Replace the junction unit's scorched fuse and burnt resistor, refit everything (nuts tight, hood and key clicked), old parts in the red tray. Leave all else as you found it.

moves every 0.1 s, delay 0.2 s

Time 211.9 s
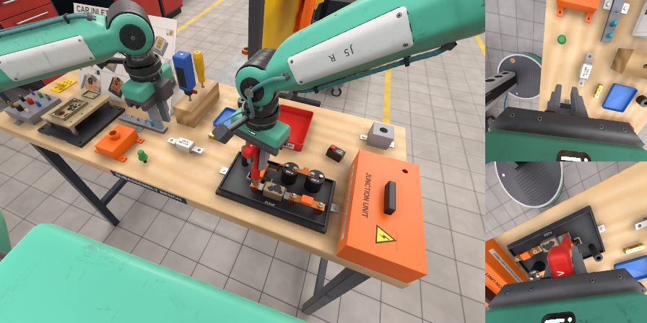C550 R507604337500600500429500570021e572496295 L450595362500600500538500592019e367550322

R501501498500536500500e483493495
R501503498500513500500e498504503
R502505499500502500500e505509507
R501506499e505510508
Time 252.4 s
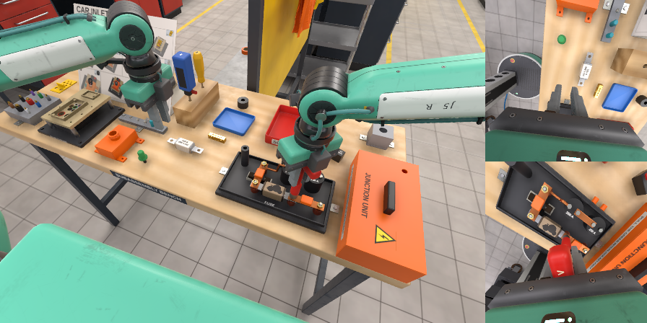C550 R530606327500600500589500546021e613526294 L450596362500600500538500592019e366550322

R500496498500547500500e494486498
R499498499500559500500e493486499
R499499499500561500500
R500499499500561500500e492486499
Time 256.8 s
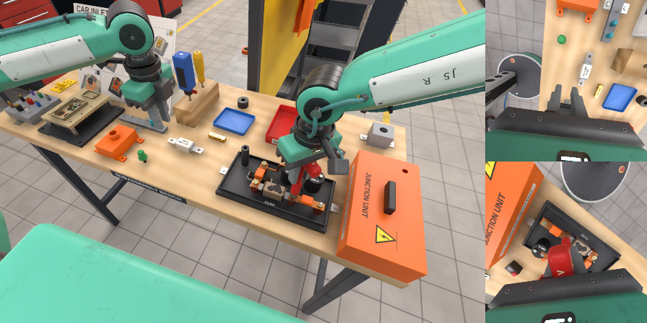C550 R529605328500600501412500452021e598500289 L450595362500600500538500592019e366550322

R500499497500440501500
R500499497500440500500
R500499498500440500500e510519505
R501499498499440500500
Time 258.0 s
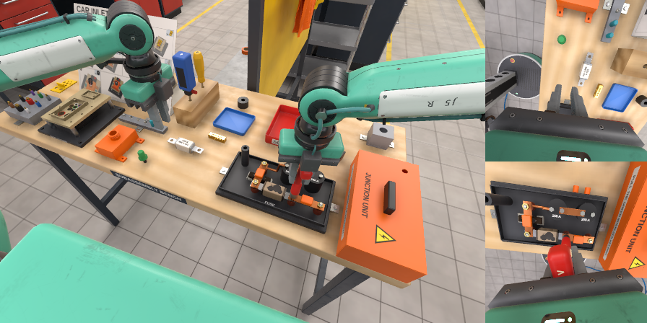C550 R530605327500600500600500501021e612523293 L450595362500600500538500592019e366550322

hold
R500498499
hold
R500498499
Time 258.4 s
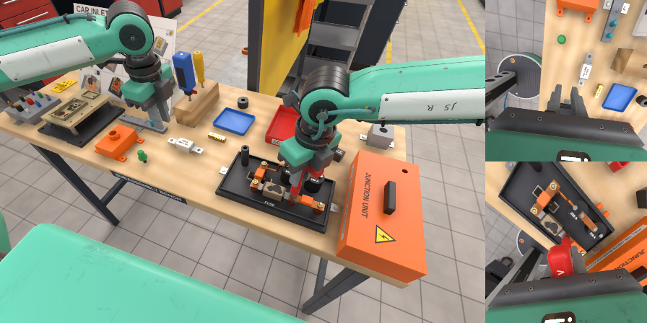C550 R530605327500600500586500552021e614527294 L450595362500600500538500592019e366550322

R500493499
R500488499500501500500
R501484499500507500500e500489496
R503484498500517500500e502487494
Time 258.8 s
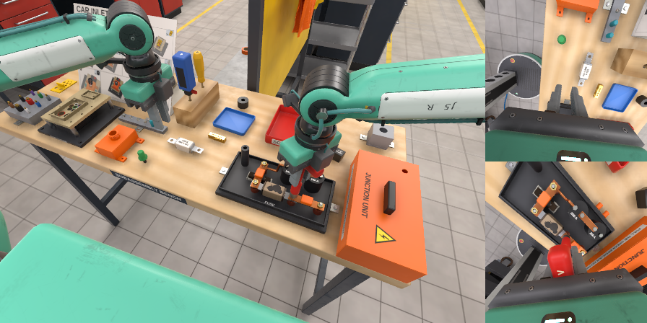C550 R530605327500600500586500551021e614526293 L450595362500600500538500592019e366550322

R505487497500534500500e502486493
R507492495500549500500e501486493
R507495496500556500500e500485493
R507497496500558500500e500485493
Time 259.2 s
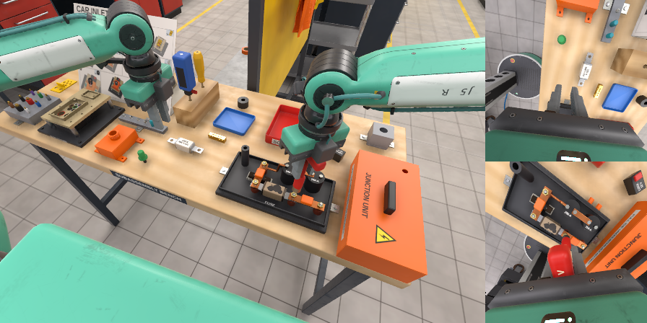C550 R531599327500600500596500527021e614521291 L450595362500600500538500592019e366550322

R507497496500558500500e499485493
R508496496500558500500e499484492
R508496496500558500500e498483491
R507496496500558500500e497482491
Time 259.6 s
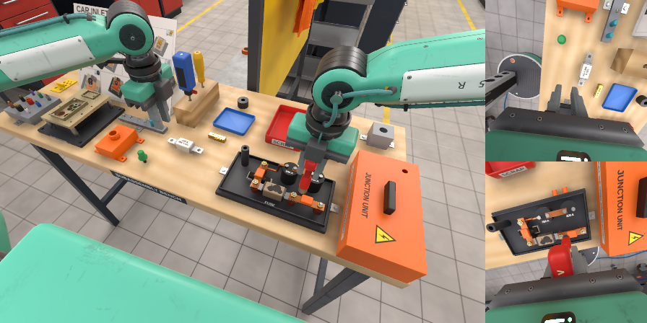C550 R533598326500600500585500447021e614514288 L450595362500600500538500592019e366550322

R507497496501558500500e496482491
R507497496501558500500e495481491
R508497495500557500500e493481491
R508496496500557500500e492480491
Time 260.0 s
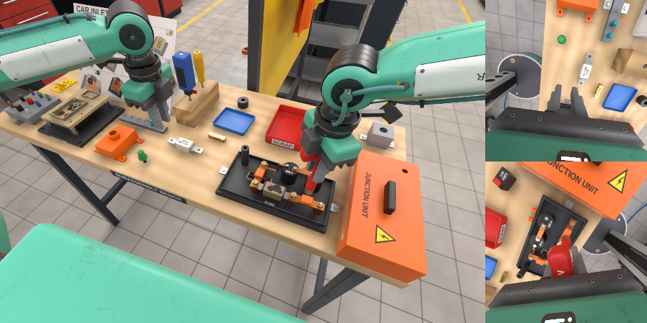C550 R536596325499600500516500401021e612506284 L450595362500600500538500592019e366550322

R507496496500558500500e490480491
R507496496500558500500e488479490
R507497496500558500500e486479490
R507496496500558500500e484478490
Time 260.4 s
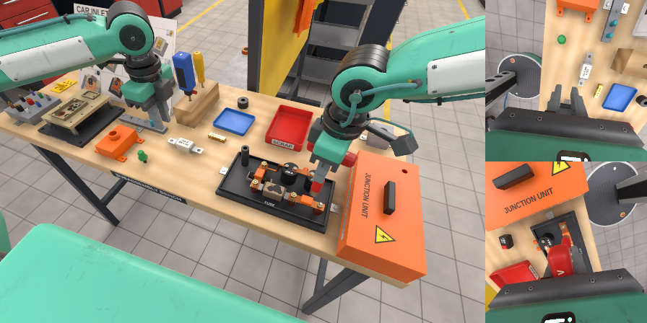C550 R539596323499600500437500422021e609497279 L450596362500600500538500592019e366550322

R507496496500558499500e481478490
R508496496500557499500e487484491
R508497496500557500500e501496495
R507497496500556500500e509503498
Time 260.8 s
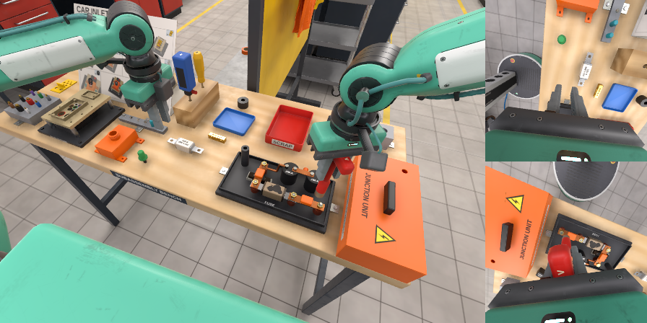C550 R542595322499600500400499496021e603487275 L450595362500600500538500592019e366550322

R507498496500547500500e507504499
R505498497500536500500e504502499
R502497498500520500500e503502500
hold
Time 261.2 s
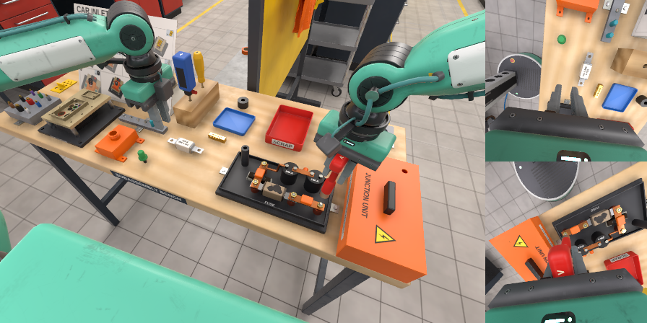C550 R545594321499600500426499568021e604486272 L450595362500600500538500592019e366550322

R500499499500501500500
hold
hold
R501505498
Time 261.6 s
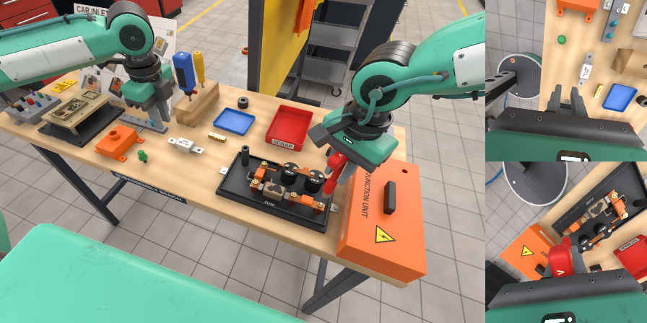C550 R545594321499600500440499580021e605486272 L450596362500600500538500592019e366550322

R501512498
R501518499e503514513
R501519499e509520514
R501517499e507517512
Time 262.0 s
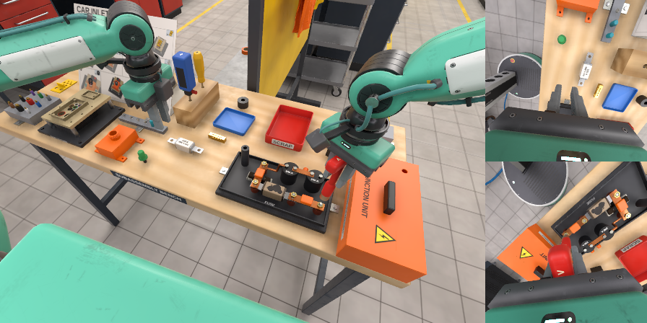C550 R545597321499600500440500580021e604487273 L450595362500600500538500592019e366550322

R501514498e501511510
R501511498e501510508
R500508498e504511507
R501504499e504508505
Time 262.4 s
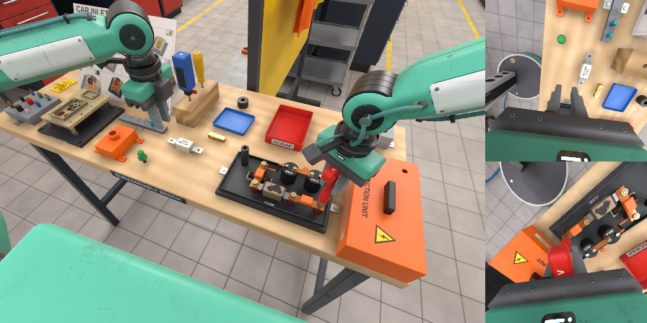C550 R545605321499600500440500580021e606493278 L450595362500600500538500592019e366550322

Re502504503
hold
hold
R500498499500476500500
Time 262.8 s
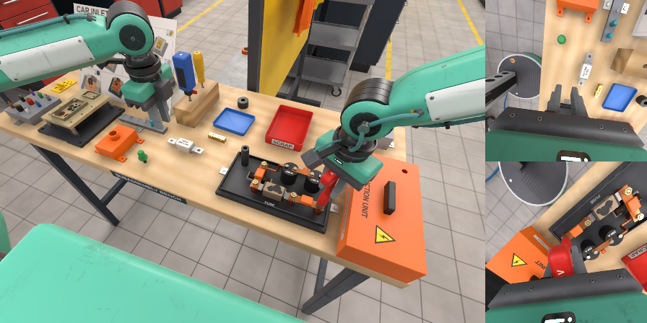C550 R545607321499600500440499580021e607496280 L450596362500600500538500592019e366550322

R499499499500453500500
R499499499500443500500
R499499499500442501500
R499499499500442501500e515520503
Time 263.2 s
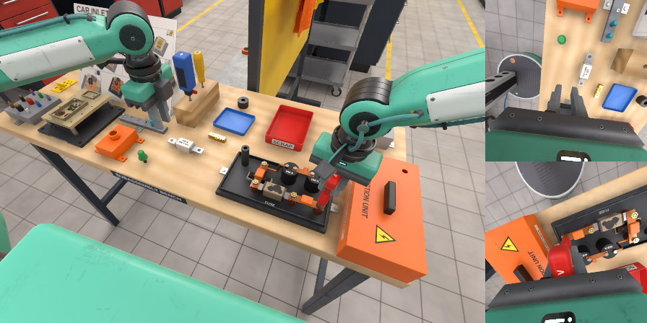C550 R545607321500600500412500547021e610499280 L450596362500600500538500592019e366550322

R499499498500442501500
R499499498500442501500
R499499498500443501500e510518503
R499499498499443501500
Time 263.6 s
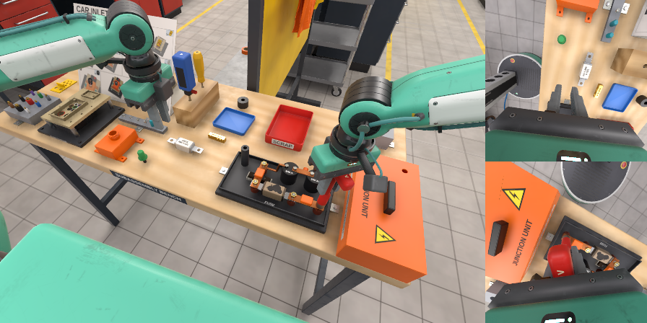C550 R545606321500600501406501465021e616507282 L450595362500600500538500592019e366550322

R499499497499442501500e508516503
R499499497500442501500
R499499497500442501500
R500499497500442501500e507515501
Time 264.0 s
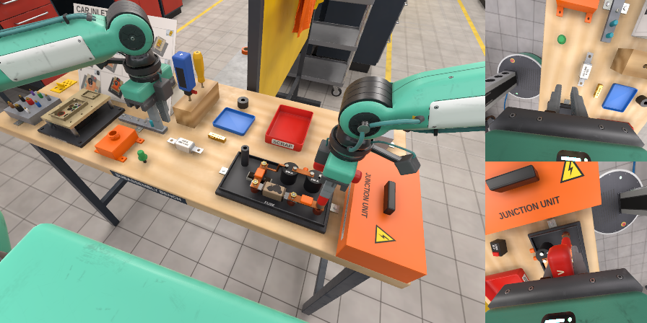C550 R544607321500600500464500407021e620514282 L450595362500600500538500592019e366550322

R500499497499443501500
R500499497499443501500e505512501
R500499497499442500500
R500499497500442501500
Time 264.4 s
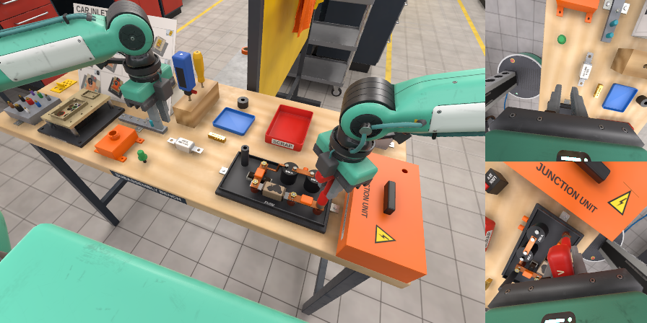C550 R544606321500600500546500411021e623519283 L450595362500600500538500592019e366550322

R501499497500442501500e506513500
R501499498500442501500
R501499498499442500500e504510501
R501499499499443500500
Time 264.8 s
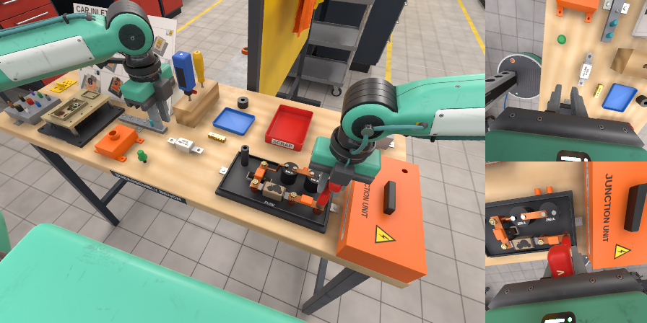C550 R545606320500600501597500476021e625524283 L450595362500600500538500592019e366550322

R501498499500446500500e504509500
R501494499500466501500
R500489499500491501500
R500490498500522501500
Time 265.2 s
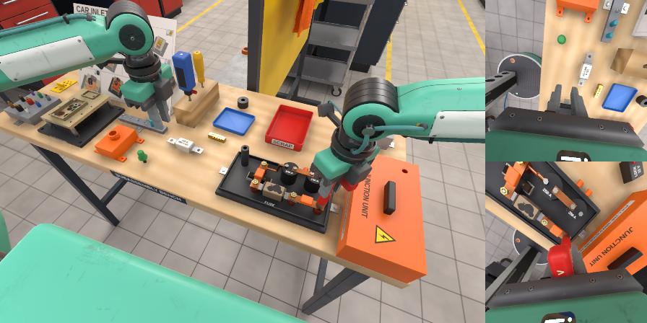C550 R545606320501600500586499552021e627528283 L450595362500600500538500592019e366550322

R500496498500547500500e496490499
R500499499500559500500e494487500
R499499500500561500500
R499499499500560500500e494489501
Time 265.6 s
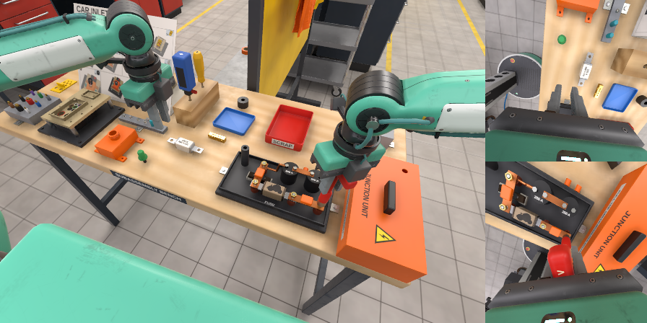C550 R545603320500600500599500513021e627525282 L450595362500600500538500592019e366550322

R499499499500560500500
R500498499500561500500e494487499
R500498499500561500500
R500499499500561500500e493487499
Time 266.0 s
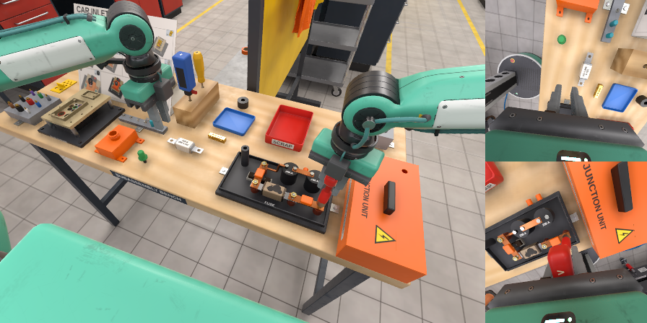C550 R544604320500600500573500432021e624520282 L450596362500600500538500592019e366550322

R500499500501561500500
R501499500501561500500e492486499
R501498500500560500500
R501498500500560500500e490484499
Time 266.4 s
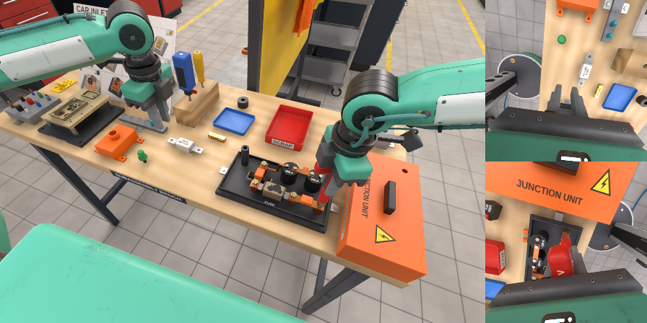C550 R544604321499600500492500400021e621514282 L450595362500600500538500592019e366550322

R502499500500561500500
R502499499500561500500e488482497
R502499499500561500500
R502498499500561499500
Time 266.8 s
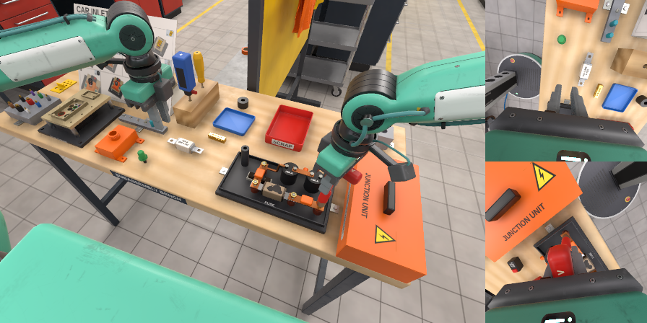C550 R544604321499600500418499443021e618508281 L450596362500600500538500592019e366550322

R502498498500561499500e484481497
R502499498500561500500
R502499497500560500500e480478496
R502498497500560500500
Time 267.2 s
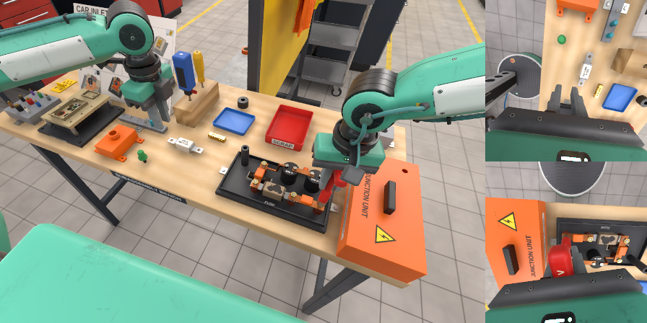C550 R545603321500600500408499539021e610497279 L450595362500600500538500592019e366550322

R501498497500561499500
R501499497500561499500
R501499498500557500500
R501501498500536500500
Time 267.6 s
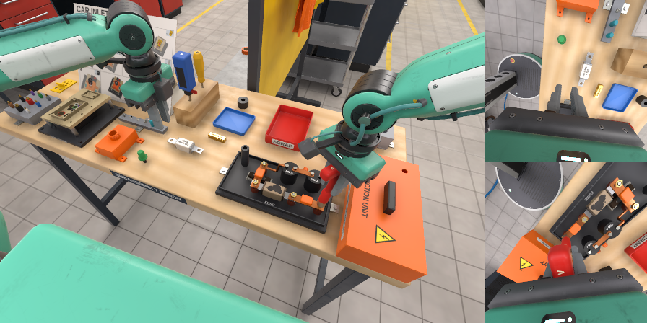C550 R545604321500600500462500592021e603490277 L450595362500600500538500592019e366550322

R502503498500513500500
R501506499500502500500
R501506499
hold
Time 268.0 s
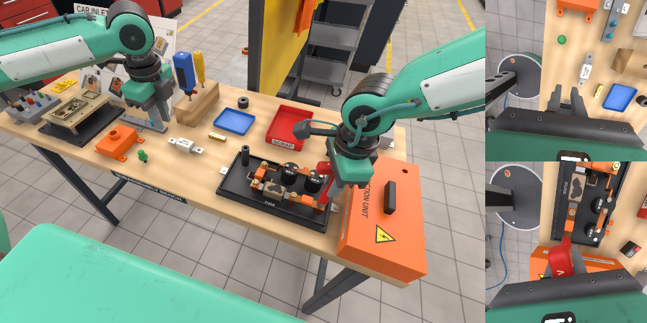C550 R546605321500600500504500600021e595484276 L450595362500600500538500592019e367550322

hold
R500499498
hold
R500499498500496500500
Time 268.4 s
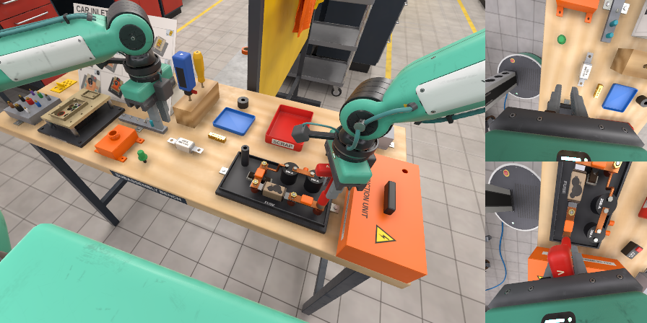C550 R546606321500600500504500600021e594485277 L450595362500600500538500592019e366550322

R500499498500475501500e525520506
R500499499500453501500e549541509
R501499500499442501500
R501499501499439501500
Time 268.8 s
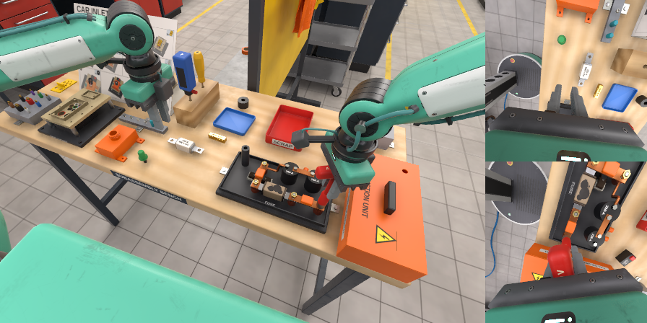C550 R546606321501600501480499598021e598487278 L450596362501600500538500592019e367550322

R500499500500439500500
R499499500501439500500
R499499499501439501500
R499499499500439501500e514519503
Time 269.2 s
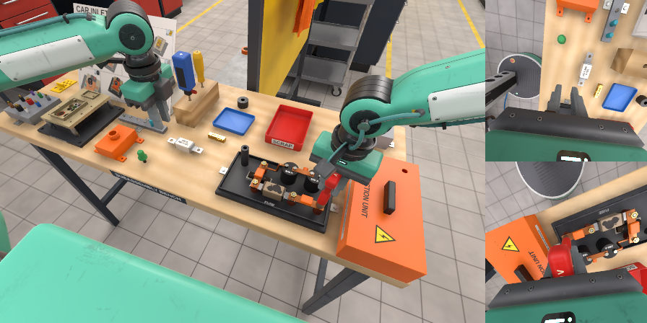C550 R545606321500600500412500547021e612501280 L450595362500600500538500592019e366550322

R499499499500440501500
R498499499500440501500
R498499498500439501500e510518503
R499499498500439501500
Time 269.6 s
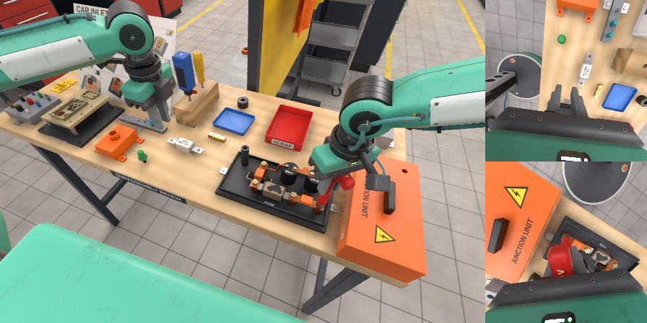C550 R545606322500600500408500461021e617509282 L450595362500600500538500592019e366550322

R499499497500439501500e508516502
R499499497500439501500
R499499497500439501500e507515501
R500499497499439501500
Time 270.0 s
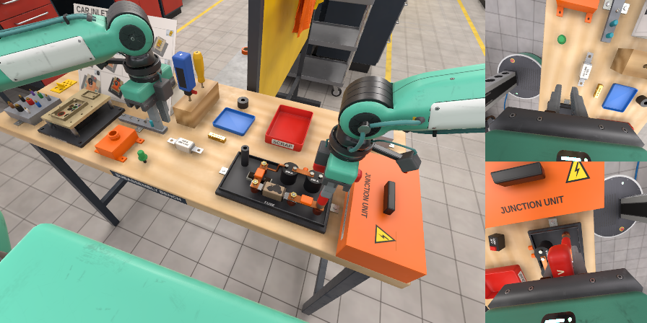C550 R544606321501600501473501404021e621516283 L450596362500600500538500592019e366550322

R500499497499439501500e506513501
R500499497499440501500
R501499497500440501500
R501499498500439501500e505513500
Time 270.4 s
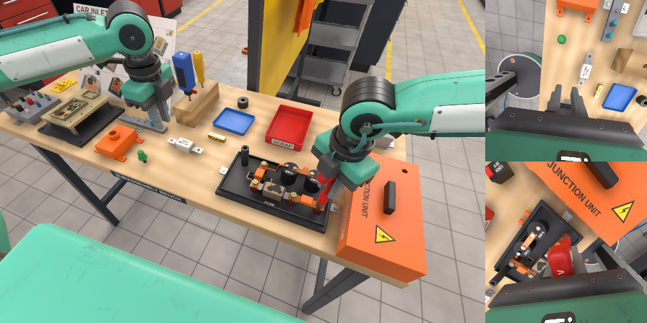C550 R544606321500600500558500418021e624521283 L450595362500600500538500592019e366550322

R501499498499439500500
R501499498500439500500e503510501
R501499498500439501500
R501498499500443501500
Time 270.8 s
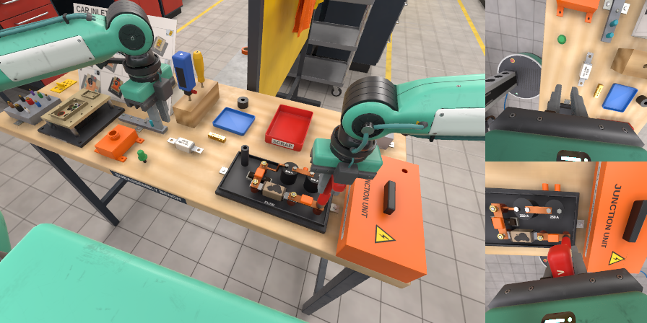C550 R545606320501600500600499493021e626526283 L450595362500600500538500592019e366550322

R501494499500464500500
R500489499500490500500e500495498
R500491498500522500500e498490498
R499496498500547500500e497489499
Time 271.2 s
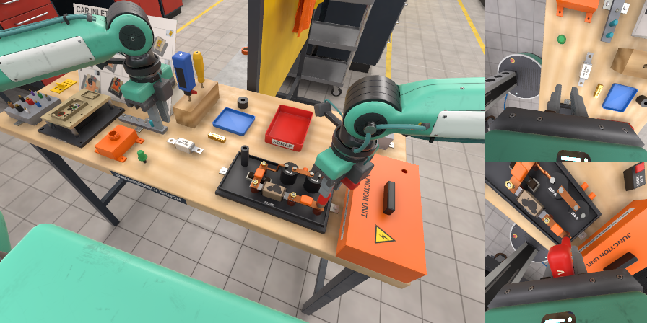C550 R545605320500600500584500555021e627530283 L450596362500600500538500592019e366550322

R499499499500559501500e496491500
R500499499500561500500
R500498499500561500500e495490500
R499499499500560500500
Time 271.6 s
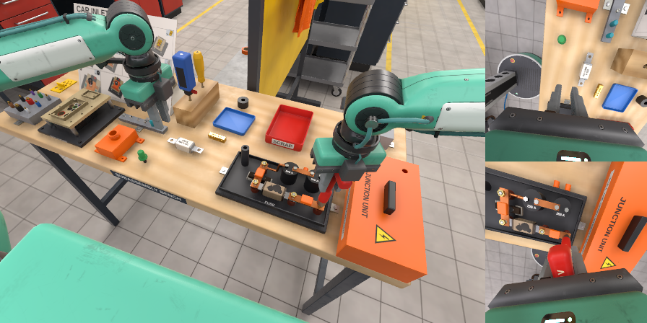C550 R545603320500600500600500491021e626525282 L450595362500600500538500592019e366550322

R499498500500560500500e494488500
R500499500500561500500
R501498500501561500500e494485498
R501499499501561500500
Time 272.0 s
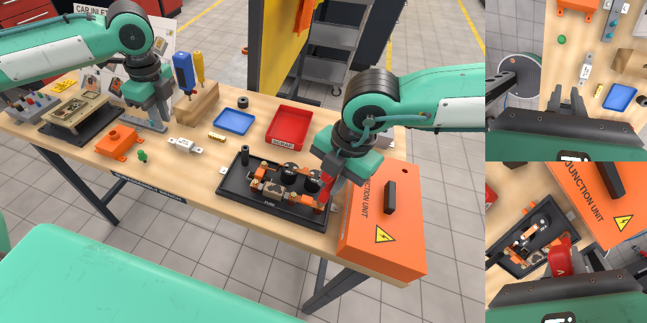C550 R544603321500600500556500417021e624520282 L450595362500600500538500592019e366550322

R501498500500561500500
R501499500500561500500e492487499
R501499500500561500500
R501499499501560500500e490483498
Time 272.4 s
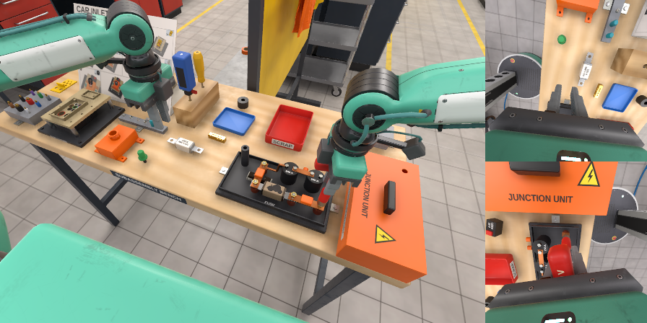C550 R544603321499600500460500408021e621513281 L450595362500600500538500592019e366550322

R502499499500560500500
R502498499500561500500e488482498
R502499499500561500500
R502498498500561499500
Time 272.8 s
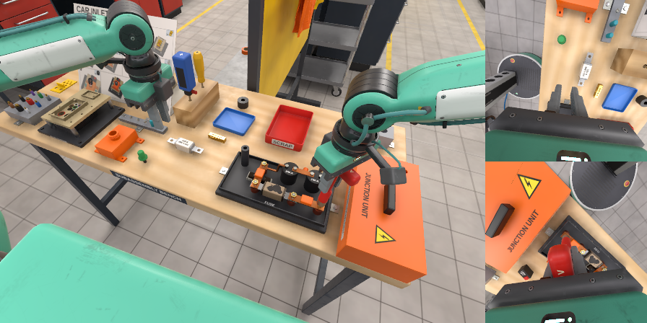C550 R545603322499600500407499462021e618508281 L450595362500600500538500592019e366550322

R502499498500561500500e484480496
R502499498500561500500
R502498497500560500500
R502498497500560499500
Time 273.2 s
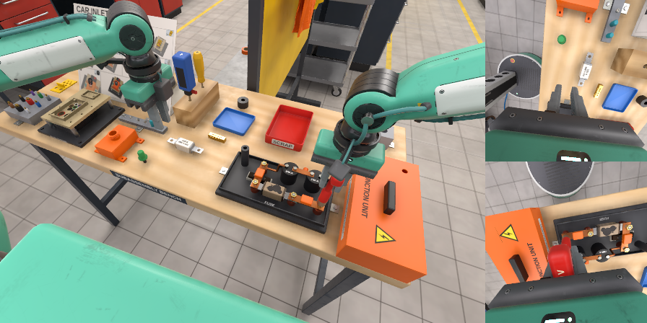C550 R545603322499600500413499549021e612499279 L450595362500600500538500592019e366550322

R501499497500561499500e473477497
R501499497500557500500
R501501498500536500500
R501503499500514500500
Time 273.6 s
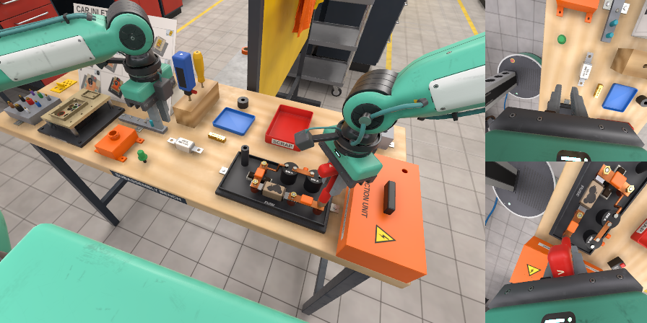C550 R545603321500600500482500598021e603490277 L450595362500600500538500592019e366550322

R501505499
R501506499
hold
hold
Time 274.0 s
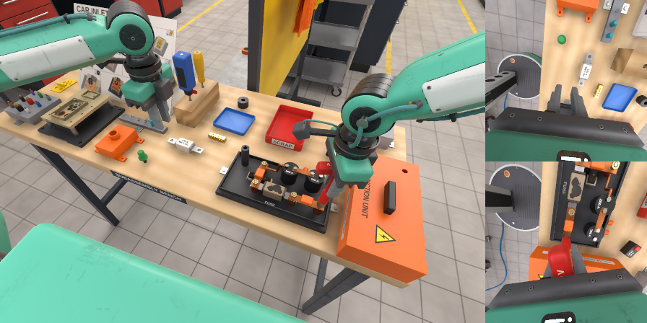C550 R546605321500600500504500600021e598487277 L450595362500600500538500592019e366550322

hold
hold
R500499499500475500500e518516505
R500499499500451500500e535531508
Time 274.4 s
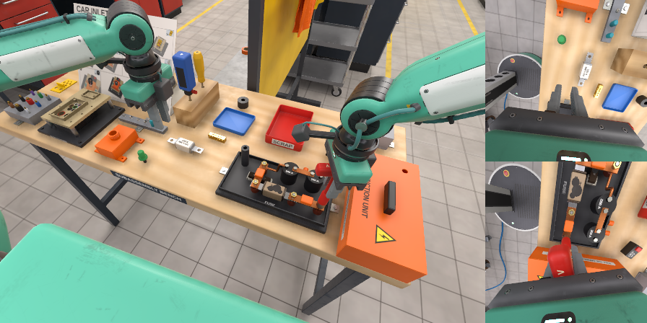C550 R546606321500600501504499600021e598487277 L450595362500600500538500592019e366550322

R501500500499440501500
R501500500499439502500
R500499499500439501500
R499499499501439500500e515520504
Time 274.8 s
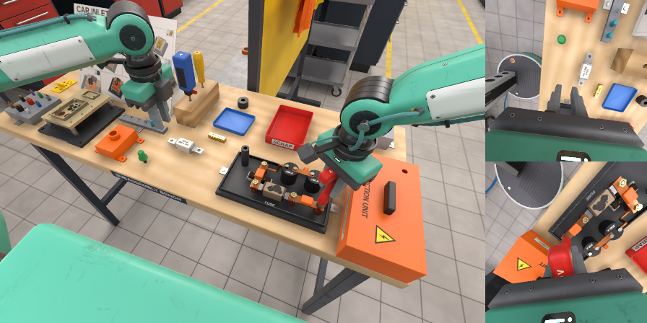C550 R545606321500600500440500580021e608496279 L450596362500600500538500592019e366550322

R498499499500439500500
R498499499500439501500
R499499499500439501500e512520503
R499499498500440501500
